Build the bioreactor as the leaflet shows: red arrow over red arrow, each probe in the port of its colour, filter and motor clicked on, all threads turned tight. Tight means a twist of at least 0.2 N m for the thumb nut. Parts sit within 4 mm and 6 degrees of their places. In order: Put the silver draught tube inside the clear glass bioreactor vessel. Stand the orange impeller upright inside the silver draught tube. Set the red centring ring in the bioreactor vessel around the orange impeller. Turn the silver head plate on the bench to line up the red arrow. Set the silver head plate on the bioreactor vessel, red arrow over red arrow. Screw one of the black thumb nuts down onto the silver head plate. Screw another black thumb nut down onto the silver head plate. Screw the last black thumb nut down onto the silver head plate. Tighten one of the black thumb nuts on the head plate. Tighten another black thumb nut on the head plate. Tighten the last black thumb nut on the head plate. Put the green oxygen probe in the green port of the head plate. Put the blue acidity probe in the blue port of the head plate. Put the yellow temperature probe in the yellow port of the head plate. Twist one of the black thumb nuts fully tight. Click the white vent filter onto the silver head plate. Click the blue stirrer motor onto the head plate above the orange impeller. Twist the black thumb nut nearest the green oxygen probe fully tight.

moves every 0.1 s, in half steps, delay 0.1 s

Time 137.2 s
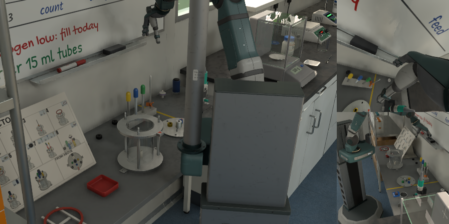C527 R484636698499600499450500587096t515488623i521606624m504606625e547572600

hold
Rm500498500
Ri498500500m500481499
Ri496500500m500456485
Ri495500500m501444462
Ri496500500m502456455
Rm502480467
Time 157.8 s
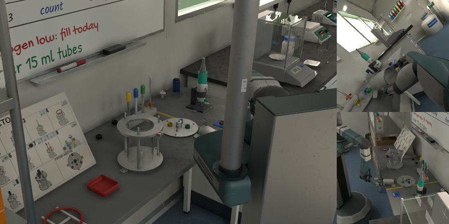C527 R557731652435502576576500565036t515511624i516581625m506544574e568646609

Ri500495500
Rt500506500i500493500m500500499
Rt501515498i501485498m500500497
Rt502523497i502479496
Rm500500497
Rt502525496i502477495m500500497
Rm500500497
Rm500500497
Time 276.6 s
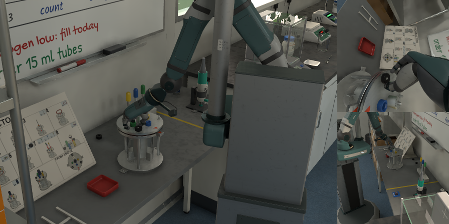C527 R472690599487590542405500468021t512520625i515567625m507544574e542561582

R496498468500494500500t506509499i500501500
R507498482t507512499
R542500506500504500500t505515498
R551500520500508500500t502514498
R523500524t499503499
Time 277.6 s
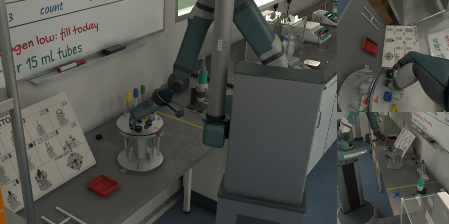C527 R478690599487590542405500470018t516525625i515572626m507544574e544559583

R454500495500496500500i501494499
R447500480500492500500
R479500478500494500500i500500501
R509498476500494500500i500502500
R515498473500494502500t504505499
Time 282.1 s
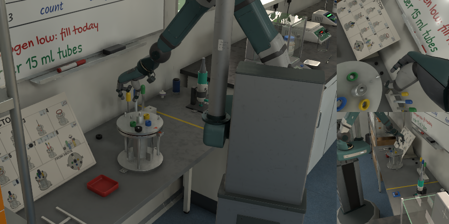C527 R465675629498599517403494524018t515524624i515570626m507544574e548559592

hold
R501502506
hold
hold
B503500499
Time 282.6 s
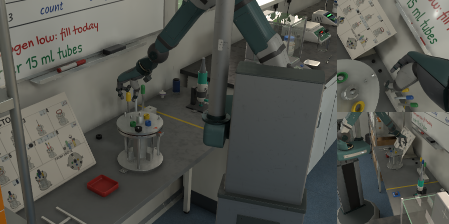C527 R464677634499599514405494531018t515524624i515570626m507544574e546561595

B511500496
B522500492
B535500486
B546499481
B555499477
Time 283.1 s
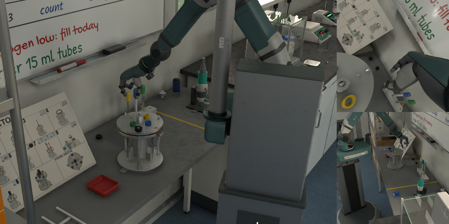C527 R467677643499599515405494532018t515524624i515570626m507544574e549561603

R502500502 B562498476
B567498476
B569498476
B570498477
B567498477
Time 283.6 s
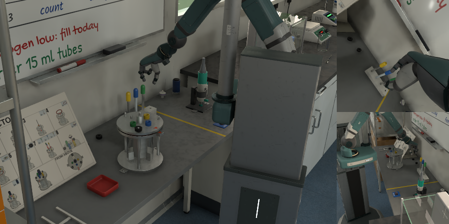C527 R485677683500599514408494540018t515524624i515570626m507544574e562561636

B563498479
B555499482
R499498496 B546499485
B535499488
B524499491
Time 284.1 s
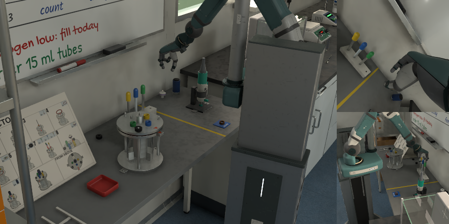C527 R504677719501599514411494546018t515524624i515570626m507544574e577561666

R500500498 B512499497
B503500505
B499500515
B499500527
R500500500 B500500539
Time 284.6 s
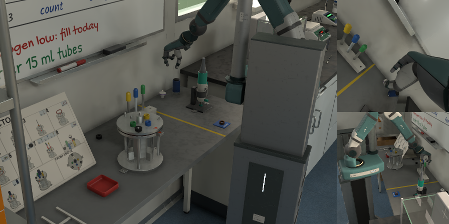C527 R507677726501599514412494547018t515524624i515570626m507544574e580561672

B500500550
B500500559
R500500498 B500500568
R500500498 B500500574
B500499579
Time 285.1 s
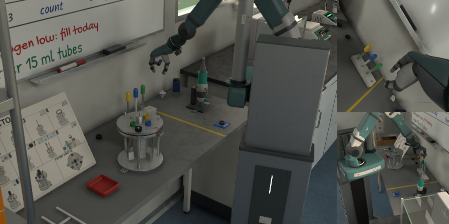C527 R490677703498599514405494529018t515524624i515570626m507544574e573561665

R500498498 B500499581
B500499583
B500499582
B500499580
B500499574
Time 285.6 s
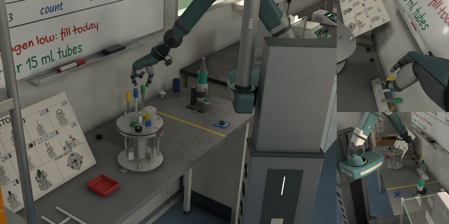C527 R475677669495599513400494504018t515524624i515570626m507544574e564561652

B501499567
B501499559
B500499550
R500500502 B500499540
B500499527
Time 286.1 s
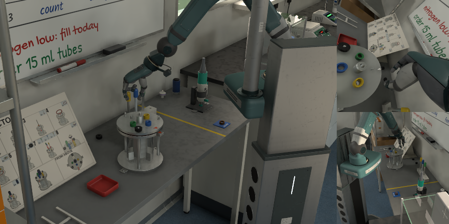C527 R469677633492599511403494478018t515524624i515570626m507544574e560561640

B500499515
R501500504
hold
hold
hold
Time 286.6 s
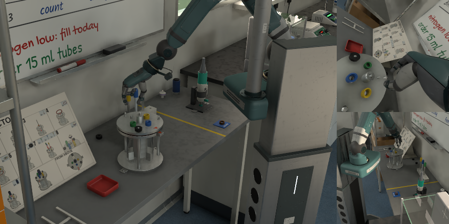C527 R470677625491599511404494473018t515524624i515570626m507544574e560561637

hold
R480498502498504500500t500497500i500503500 B500500500
R456500507496508499500
R429516510493512497500t500497500i500503500
R413534513491514498500
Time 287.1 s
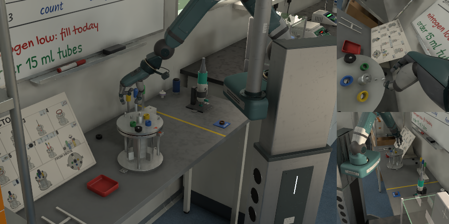C527 R466677626491599510403494476021t515522624i515572626m507544574e557562638

R405546515489518498500
R405554517489518498500
R408560520487520498500
R413566521488520500500
R417572523488522500500
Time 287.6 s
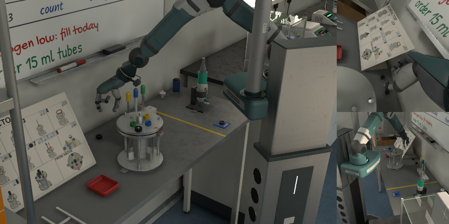C527 R443689629496600502401496491023t515521624i515573626m507544574e540580639

R423578523485522499500
R432584528485524499500
R441588530485524499500
R453594530486524501500
R465594527486522501500
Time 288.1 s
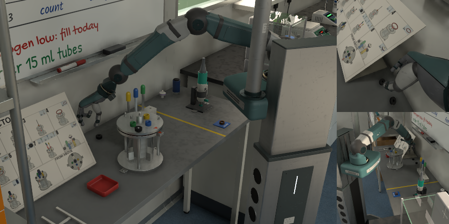C527 R424709635497600491401498511023t515521624i515573626m507544574e527606642

R482584522490516500500
R493564516494510501500
R500534508496506501500
R501512504
hold
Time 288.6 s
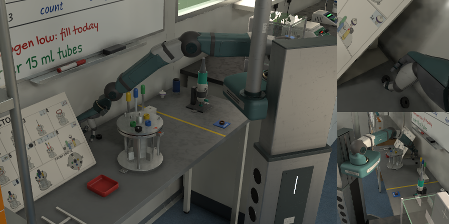C527 R419727639496599483403501524023t515521624i515573626m507544574e523626644

hold
R500510500
R500524500500498502500
R500532500
R500530500
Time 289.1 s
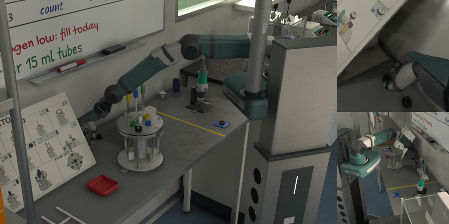C527 R419730639496599483403500523023t515521624i515573626m507544574e523628644

R500518500500500500500
hold
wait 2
Rt500506500i500495500
hold
Ri500494500
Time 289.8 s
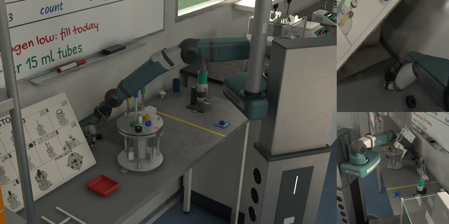C527 R419734639496599483403500523022t515521624i515573626m507544574e523633644

Rt500504500i500494500
Rt500504500i500494500
Rt500504500i500494500
Rt500503499i500496499
Rt501510497i502489496m500499498
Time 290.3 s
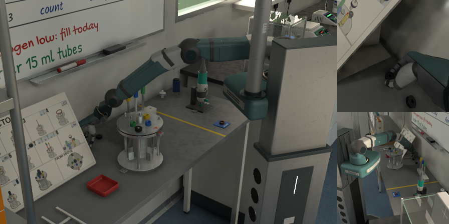C527 R419733639496599483403500523012t515527625i515565626m507544574e523633644

Rt502517495i503483494m500500497
Rt502520494i503482493
Ri503482494m500500497
Rm500500497
Rm500500497
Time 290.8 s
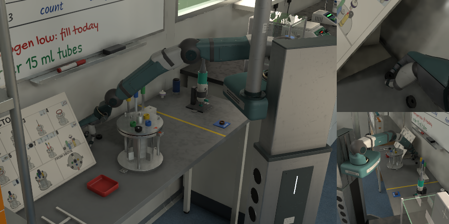C527 R419734639496599483403500523010t515528624i516563625m507544570e523633644

Rm500500497
hold
R502486500m500500497
R502464500
R509432496
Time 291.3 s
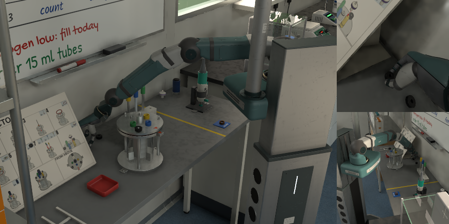C527 R419732639496599483403500523010t515528624i517563625m507544566e523632644

R521408494m500501497
R537396491
R551396488500498500500
R564402485
R574408481500496498500
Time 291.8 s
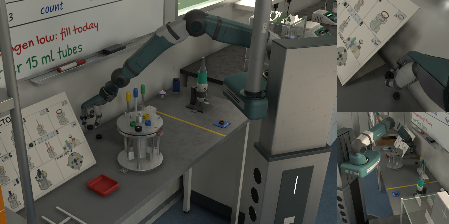C527 R427709637495598483403499523011t515529624i517564625m507545563e527606643

R584416479
R589422478502496498500
R593430475502494498500
R595438475502494498500
R589456476500496498500
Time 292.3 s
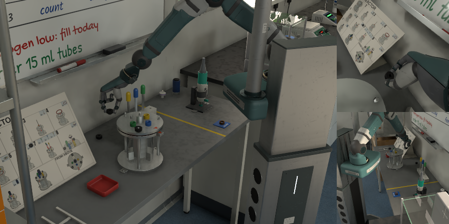C527 R447690633495598483402499520011t515529624i517564625m507545563e541578641

R572480482500496498500t503519494i501482494
R546496487
R521502492
hold
hold
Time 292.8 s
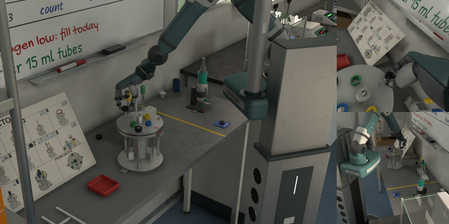C527 R462685629497598483401499517010t516529624i515564625m507545563e551567640

hold
R500508500500498502500
R500516500503496504500
R500522502
R500522500
R500516500
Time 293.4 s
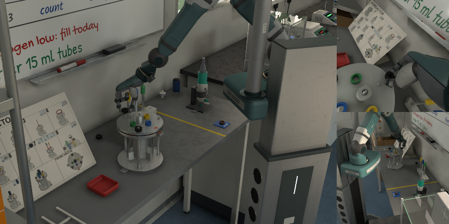C527 R462687629496599484401498515010t517529624i515564625m507545563e550569640

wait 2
Rt500514496i502486496
Rt500505499i501495499
Rt500499500i500501500
Rt500497500i500503500
Rt500496500i500504500
hold
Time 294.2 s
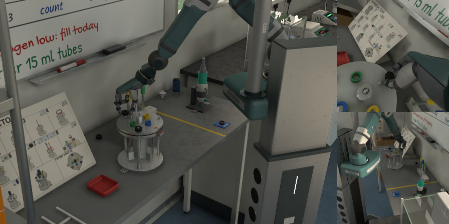C527 R462689629496599484401498515014t516526624i515566625m507545562e548570640

Rm500500501
Ri500501500m500499505
Rt499500500i500501500m500499506
Rt499500500m500500506
Rm500500504
hold
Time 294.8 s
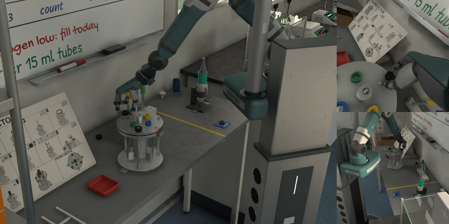C527 R462689629496599484401498515017t516524624i515569626m507544567e548570640

Rm499500502
R500500500502498500500m499500502
R498498498509488496500
R497498495517476495500m500500502
R498498492526466497500m500500502
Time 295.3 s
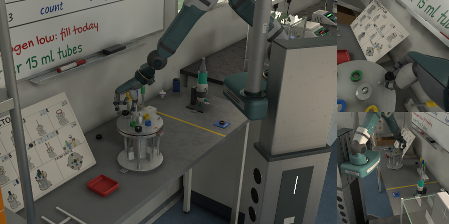C527 R462689629498599488400499509018t515524624i515570626m506544572e548570639

R499498494529460500500
R501498494529458502500m500500502
R503500493529460504500
R503500493528460507500
R503500495528460509500
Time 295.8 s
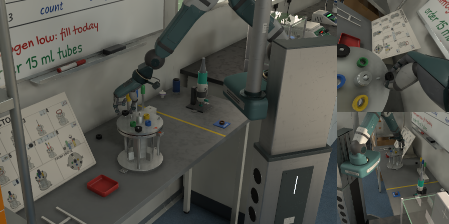C527 R462689628496599512403500474018t515524624i515570626m506544574e548570638

R503500495529460511500
R505502495529462515500
R505502495525464515500
R509502496524470516500
R526500497514480509500
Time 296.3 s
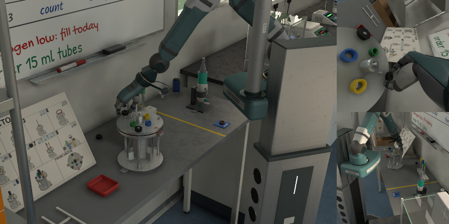C527 R462689628478592532417500444018t515524624i515570626m506544574e549570636

R542500498
R523498502
R496502509500502500500
R479502518500504500500i501495499
R478500525500506500500i500494499
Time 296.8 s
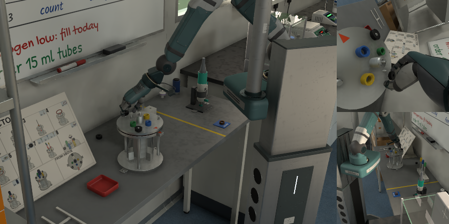C527 R466689627473590535421500439020t515524624i515573626m506544574e551568636

R490500531500508498500
R496500529i500494499
R474500501500502500500i500493499
R453500469500496500500
R468500463500494500500i500498499
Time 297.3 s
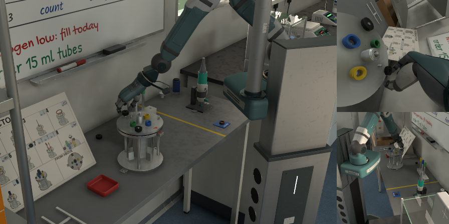C527 R462689632475590536419500442017t515524624i515569625m506544574e549570638

R504500477i500502500
R523498483498496500500
R522498477500496500500t504504500
R510498469500496500500t506506500
R505498473500496500500t507509499
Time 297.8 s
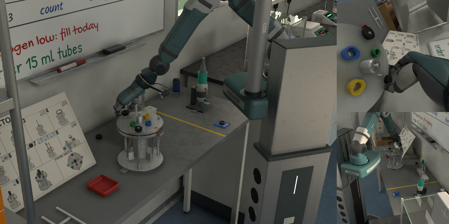C527 R461689625473590535422501438025t511516625i516569625m506544574e548571635

R525500501500500502500t506513499
R547500531500506502500t503514498
R532500537
R499498525500506500500t498499500i500501500
R478502521500506498500t497496501
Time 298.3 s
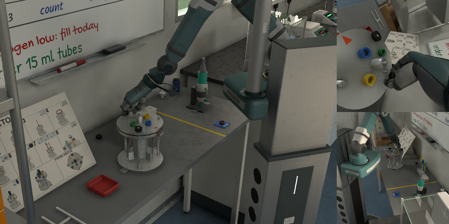C527 R467689627473590535421500439014t518529624i516571625m506544574e551568635

R477502527500506498500i499498500
R491500535500506500500
R496500529500506500500i499496500
R473500499500500500500
R451500469500494500500i500494500
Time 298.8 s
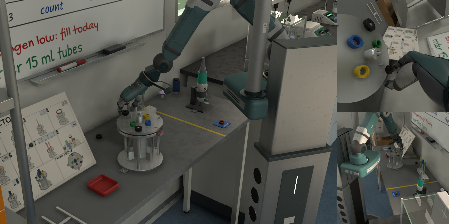C527 R463689633475590536418500442019t515524625i515572626m506544574e550569638

R468500463i500498500
R504500477500496500500
R523498481500496500500i500501500
R522498477500496500500t504505499
R510500469500494500500t506506499
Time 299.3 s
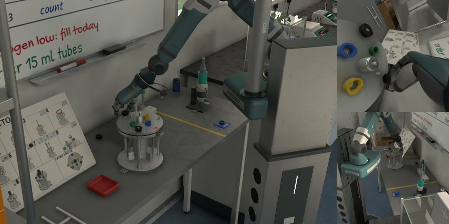C527 R460689626474590535421501439023t511518625i515569626m506544574e548571635

R502498467t507510499
R497498476500496502500t506514499
R496498491t504515498
R496500499t501514498
Rt499513497
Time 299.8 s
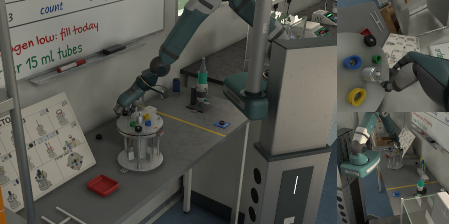C527 R461689621472590534423501436023t519519625i515570626m506544574e548570633

Rt497513497
Rt495511498
Rt494509498
Rt492506499
R505496505500502500500t492503499
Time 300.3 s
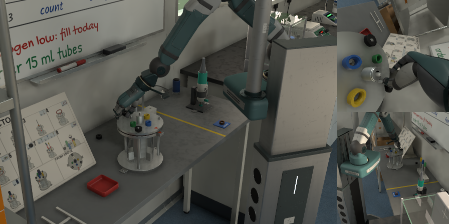C527 R461690621472590534423500436012t521530623i515570626m506544574e548571633

R530496527500504500500t491501500
R548496546500508500500t490498500
R529496541t490494501
R497498525500504500500t497493501
R478502521500504500500t503494501i500497499
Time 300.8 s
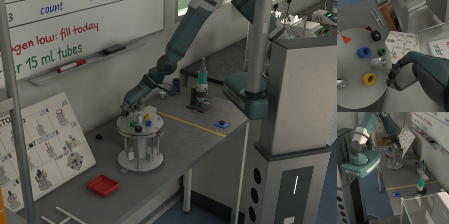C527 R467689627473590535421500439014t511530623i516573626m506544574e551568636

R481502528500506500500t505495501i500496499
R493500534500506500500
R495500527i500495499
R471500496500500500500i499493499
R453500469500496500500
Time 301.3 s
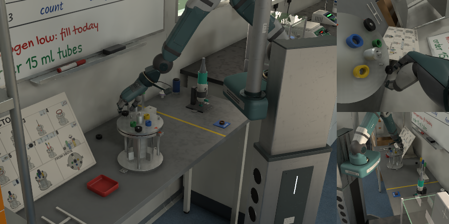C527 R463690633475590536418500442019t515524624i515572625m506544574e549569638

R473500465500494500500i500498500
R506500478i500501500
R523498481500496500500
R520498476500496500500t504505500
R510498469500494500500t505507499i500501500
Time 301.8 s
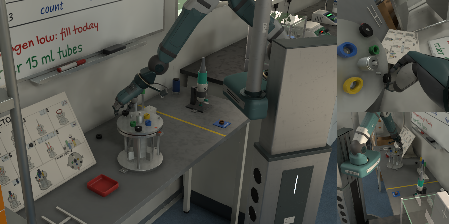C527 R459690627474590535421500439022t512519625i515569625m506544574e548571635

R507498474t506510499
R529500504500500502500t506514498
R545500534500506502500t503514498
R530500537500506500500t501507499
R496498523500504500500t498498500
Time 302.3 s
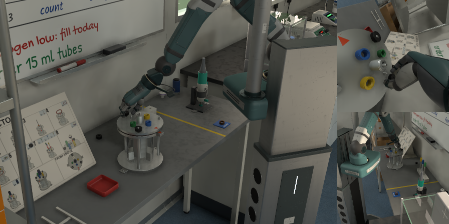C527 R467690627473590535421500439014t518528623i515570625m506544574e550568635

R477502519500504500500t498495501
R477502527500506500500
R493500534500506500500i500497500
R495498527500506500500t499499500i500496500
R471500496500500500500i500494500
